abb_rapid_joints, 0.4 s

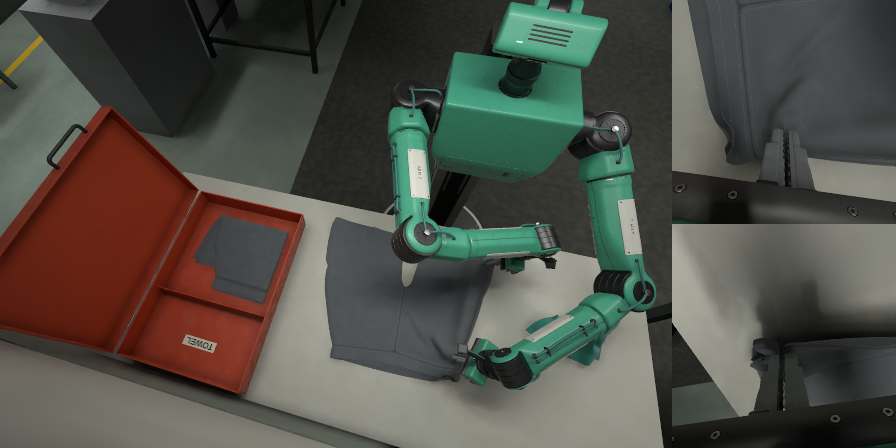R joints 85 -10 -107 101 -92 92 23, 341 115 882, 1 -31 -95, 100 1 1, 4. L joints 65 22 -72 74 85 -81 -62, 653 49 860, -13 -35 -93, -95 32 1, 3. Torso joints 655. Base. Camera 834 -229 1944, -42 -15 -89, -26 97 -4
T_ROB_R: MoveAbsJ [85.1,-10.4,-106.6,101.3,-91.9,92.3,22.6], vmax, fine, tool0;
T_ROB_R: g_MoveTo 3.5;
T_ROB_L: MoveAbsJ [64.9,22.2,-72.2,74.2,84.8,-80.5,-62.1], vmax, fine, tool0;
T_ROB_L: g_MoveTo 3.5;
Set_torso [655.4];
Set_base [0.0,0.0,0.0];

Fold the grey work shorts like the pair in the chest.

T_ROB_R: MoveAbsJ [86.9,-2.3,-102.7,111.2,-94.0,87.9,23.9], vmax, fine, tool0;
T_ROB_R: g_MoveTo 0.0;
T_ROB_L: MoveAbsJ [69.9,19.5,-77.1,76.1,80.3,-83.9,-52.5], vmax, fine, tool0;
T_ROB_L: g_MoveTo 0.0;
Set_torso [654.3];
